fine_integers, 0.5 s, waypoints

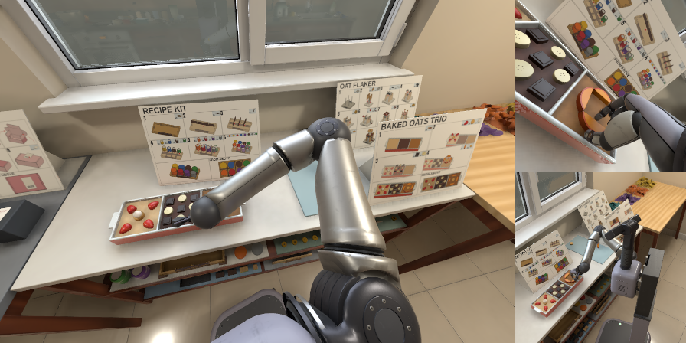R 421 -42 54, 0 0 -100, 91 -42 0, 12, tips 13 22 104, 13 57 106, 6 37 54, -9 35 49. Base. Head -26 49. Camera 121 -35 567, 59 -28 -76, -43 -90 0
42057,-4199,5398,26433,16953,20,1216,1288,2247,10445,1299,5704,10552,559,3743,5432,-871,3523,4880,0,0,0,-4456,8569

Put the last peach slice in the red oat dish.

41706,-10754,9727,25309,18084,-721,1324,1271,2127,10449,1296,5688,10552,559,3743,5932,-869,3399,5425,-4,-3,0,-4466,8569
